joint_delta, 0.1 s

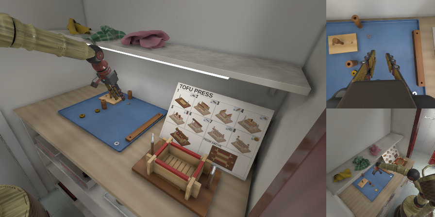R joints -13 1 32 78 -4 44 5, 701 138 130, 42 5 -91, 17 -99 3, 34. Torso joints 16. Base. Camera 278 -572 554, 64 56 -52, 69 -72 6

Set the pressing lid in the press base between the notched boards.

R441519509484453452591500 B500500500
